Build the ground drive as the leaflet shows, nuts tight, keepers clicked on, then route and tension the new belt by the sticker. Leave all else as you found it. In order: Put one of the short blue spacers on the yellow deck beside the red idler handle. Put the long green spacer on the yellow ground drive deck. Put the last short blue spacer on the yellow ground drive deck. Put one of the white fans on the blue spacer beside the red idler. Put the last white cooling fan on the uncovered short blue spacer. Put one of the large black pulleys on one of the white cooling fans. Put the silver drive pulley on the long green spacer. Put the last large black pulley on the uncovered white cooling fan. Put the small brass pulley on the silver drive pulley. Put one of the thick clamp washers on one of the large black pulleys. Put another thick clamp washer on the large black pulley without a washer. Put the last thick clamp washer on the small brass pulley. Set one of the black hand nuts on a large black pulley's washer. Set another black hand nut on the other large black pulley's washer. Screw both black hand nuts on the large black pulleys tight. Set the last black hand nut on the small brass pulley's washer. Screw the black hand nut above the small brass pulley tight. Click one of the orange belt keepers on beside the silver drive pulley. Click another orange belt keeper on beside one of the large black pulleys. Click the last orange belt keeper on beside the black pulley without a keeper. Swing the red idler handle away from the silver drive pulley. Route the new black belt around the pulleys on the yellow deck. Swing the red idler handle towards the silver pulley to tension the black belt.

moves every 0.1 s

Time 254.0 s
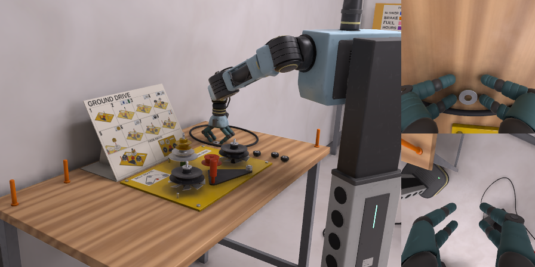C518 R679613713500600500530500595039t519472631i519528631m481528631r481472631e734544662 L523656698500600500587500451033t519525610i519475610m481475610r481525610e521576625

L500501499500500500500t500489499i500510499m500510499r500489499
Lt500495500i500506500m500506500r500495500
Lt500496500i500505500m500499500r500501500
Lt500498498i500504497m500505497r500495497
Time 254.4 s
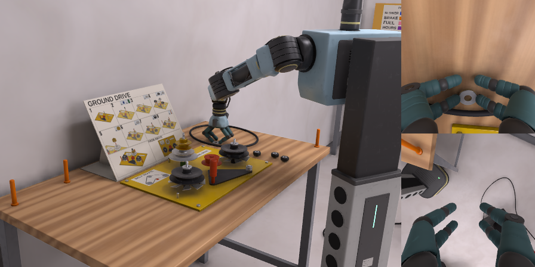C518 R679613713500600500530500595039t519472631i519528631m481528631r481472631e734544661 L523656698500600500587500451016t519516609i519484609m481479610r481520610e521576625

hold
Lt500498499i500503498m500507497r500493497
hold
Lt500499500
Lt500499499i500501499m500506498r500495498
Lt500499499i500502499m500506497r500494497
Lt500498499m500507497r500493497
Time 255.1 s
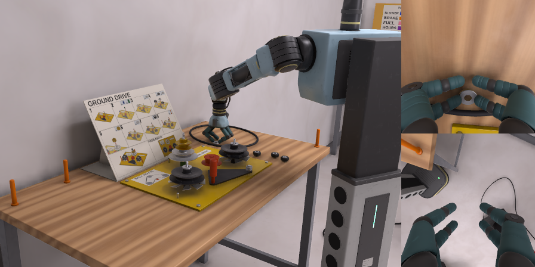C518 R679613713500600500530500595039t519472631i519528631m481528631r481472631e734544662 L523656698500600500587500451009t519513607i519488606m481482608r481517608e521576625

Li500502498
Li500502499m500508496r500492496
Lt500499499i500502499m500509496r500491496
Lt500499499i500502499m500509495r500491495
Lt500498499i500502499m500510495r500490495
Li500502499m500511494r500490494
Lt500499499i500502498m500511493r500489493
Lt500504504i500495505m500504501r500496501
Li500494505m500505501
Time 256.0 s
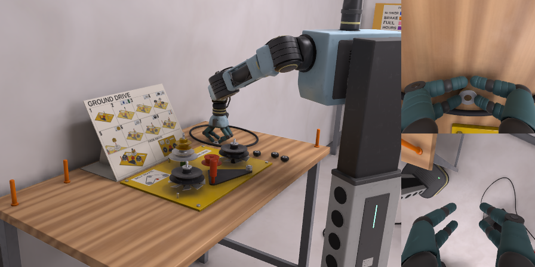C518 R679613713500600500530500595039t519472631i519528631m481528631r481472631e734544662 L523656698500600500587500451005t519512607i519490606m481482609r481517609e521576625

Lt500504503m500506501r500495501
hold
Lm500507499r500494499
Lr500493498
L500504498m500508498
L499500497m500508497r500492497
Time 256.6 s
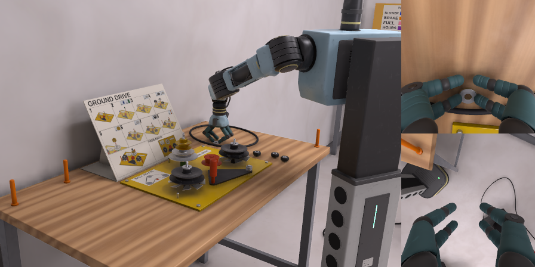C518 R679613713500600500530500595039t519472631i519528631m481528631r481472631e734544662 L523655698499600500587500451012t519514609i519486609m481483611r481517611e521575625

L498494494m500509496r500491497
L494486485m500510496r500491496
L487478471500498499500m500510495r500490495
L481473458m500510494
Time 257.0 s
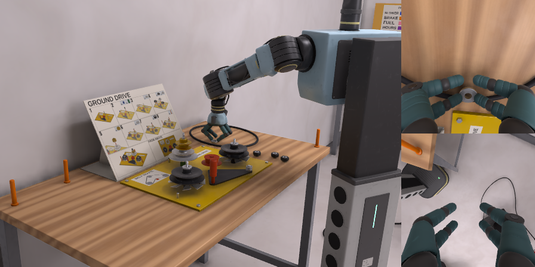C518 R679613713500600500530500595039t519472631i519528631m481528631r481472631e734544661 L520651692500600500588500452012t519514609i519486609m481483612r481517612e516574620

L477471449500497500500m500511493r500489493
L475470446500497500500m500511492
L475471445499497500500m500512492r500488492
L475471445499497499500m500512491r500487491
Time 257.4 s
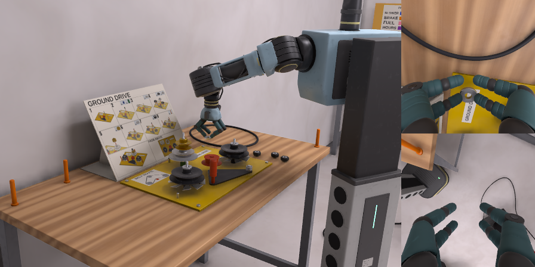C518 R679613713500600500530500595039t519472631i519528631m481528631r481472631e734544661 L512641675499600501589501454012t519514609i519486609m481483612r481517612e504569602

L475470445499497499500
L475470445499497499500m500513490r500487490
L475470445499497499500m500513489r500486489
L475470445499497500500r500486488
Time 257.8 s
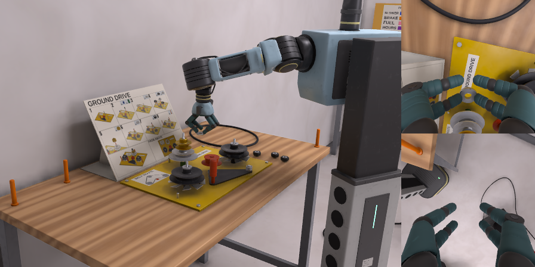C518 R679613713500600500530500595039t519472631i519528631m481528631r481472631e734544662 L503631656500600501591500458012t519514609i519486609m481483611r481517612e498559584

L475471445499497500500m500514488r500485488
L475471445499497500500r500485487
L475470445499497499500m500515487
L475471446500497499500m500516487r500484487
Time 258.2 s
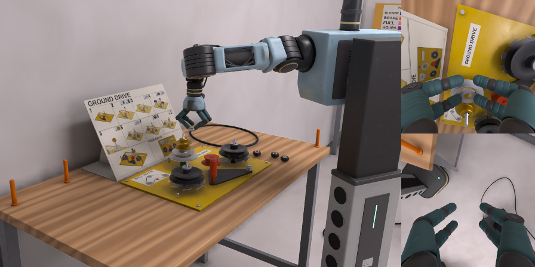C518 R679613713500600500530500595039t519472631i519528631m481528631r481472631e734544662 L494621638500600500592500461012t519514609i519486609m481482611r481517611e498547566

L476474447500497499500r500484487
L480483457m500517486r500484486
L487498471499498500500r500483486
L493507485m500518485
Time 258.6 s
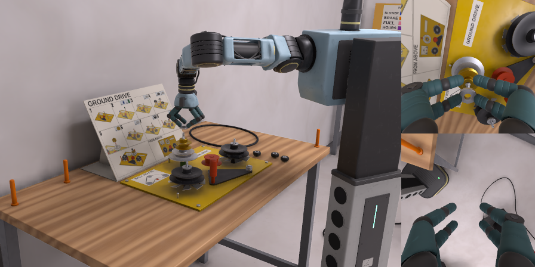C518 R679613713500600500530500595039t519472631i519528631m481528631r481472631e733544662 L487617625500600501593500463012t519514609i519486609m481482611r481517610e502537554

L498508494r500482485
Lm500519485
Lm500519484r500482484
L500499498m500520484r500481484
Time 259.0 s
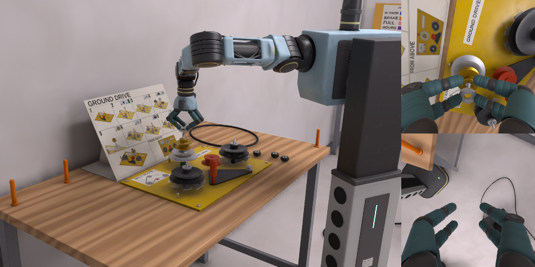C518 R679613713500600500530500595039t519472631i519528631m481528631r481472631e733544662 L487618624500600500593500463012t519514609i519486609m481483611r481517610e502537554

Lm500520483r500481483
hold
Lm500521482r500480482
hold
Lm500522481
Lr500479481
Lm500523480
L502500499m500523479r500478480
L502500500
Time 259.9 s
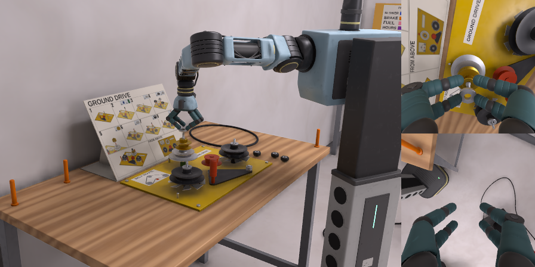C518 R679613713500600500530500595039t519472631i519528631m481528631r481472631e734544662 L487618624500600500593500463012t519514609i519486609m481483611r481517611e502537554

Lm500524478r500478479
hold
Lm500524477r500477478
Lm500525477
Lm500525476r500477477
Lr500476477
L500504499
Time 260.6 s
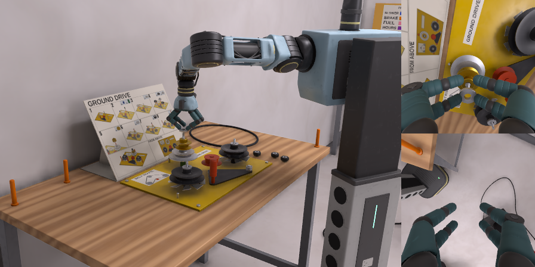C518 R679613713500600500530500595039t519472631i519528631m481528631r481472631e733544662 L487618624500600500593500463012t519514609i519486609m481483611r481517611e502537554

L500508499r500476476
L501513499
L501515499r500475476
L501515499
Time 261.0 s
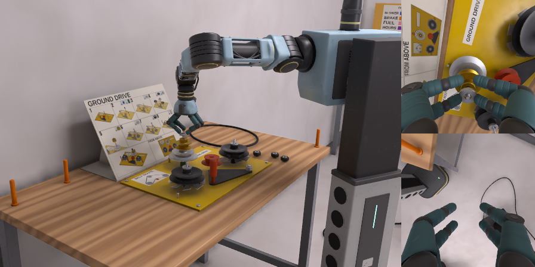C518 R679613713500600500530500595039t519472631i519528631m481528631r481472631e733544662 L487623624500600500593500463012t519514609i519486609m481483611r481517611e502538555

L501513499
L500508499
L500504499
hold
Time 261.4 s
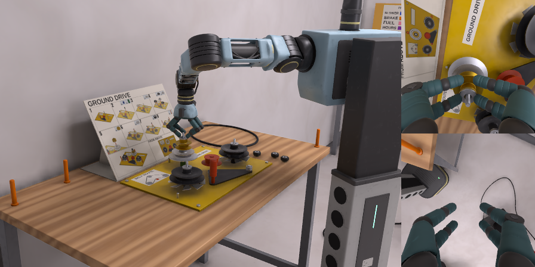C518 R679613713500600500530500595039t519472631i519528631m481528631r481472631e734544662 L487626624500600500593500463012t519514609i519486609m481483611r481517611e501539556

hold
hold
L500501499
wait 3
Lt500511501i500488501m500517481r500484481
Lt500512502i500488502m500515483r500485483
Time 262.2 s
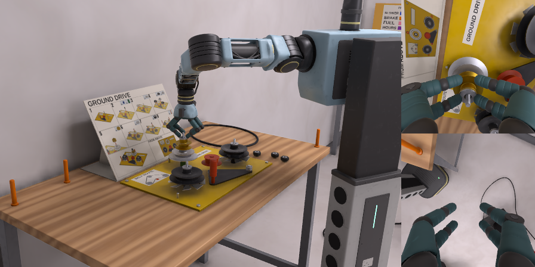C518 R679613713500600500530500595039t519472631i519528631m481528631r481472631e733544662 L487626624500600500593500463016t519516609i519484609m481483610r481517610e501539556

Lt500510501m500514484r500487484
L501500499m500512486r500488486
Lt500501500m500511488r500489488
Li500499500m500510490r500490490
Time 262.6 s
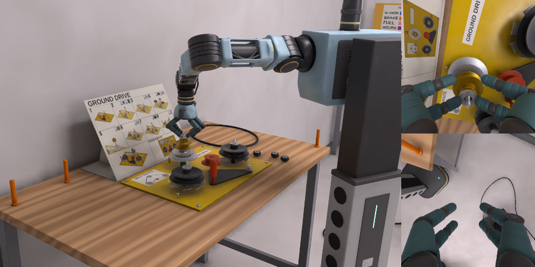C518 R679613713500600500530500595039t519472631i519528631m481528631r481472631e734544662 L487626624500600500593500463035t519526611i519475611m481482606r481518606e501539556

Lm500509492r500491492
Lm500508494r500492494
Lm500507496r500493496
Lm500505497r500494497
Lm500504498r500496498
Lm500502499r500497499
Lm500501500r500499500
Lm500499501r500500501
Lt500496498i500504498m500500501
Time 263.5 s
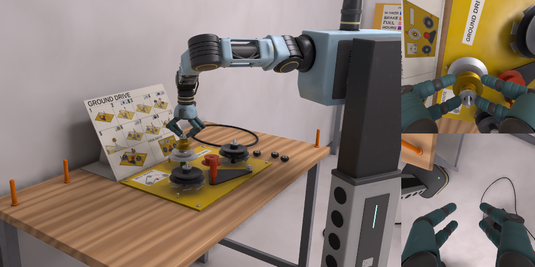C518 R679613713500600500530500595039t519472631i519528631m481528631r481472631e734544662 L487626624500600500593500463036t519526611i519474611m481482606r481518606e501539556

Lt500490499i500510499m500498503r500502503
Lt500490499i500510499m500497503r500503503
Lt500495499i500506499
Li500501500m500500501r500500501
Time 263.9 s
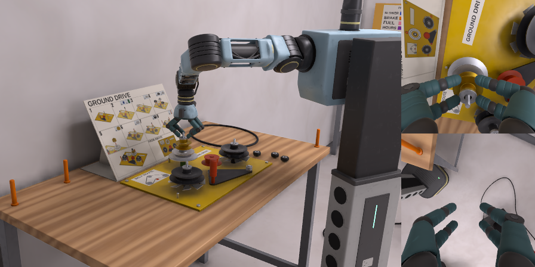C518 R679613713500600500530500595039t519472631i519528631m481528631r481472631e734544662 L487626624500600500593500463017t519517609i519483609m481479609r481520609e501539556

Lt500495497i500507495m500509496r500491496
Lt500497500i500503500m500505500r500495500
Lt500498501m500504501r500496501
Lt500497499i500506497m500508496r500492496
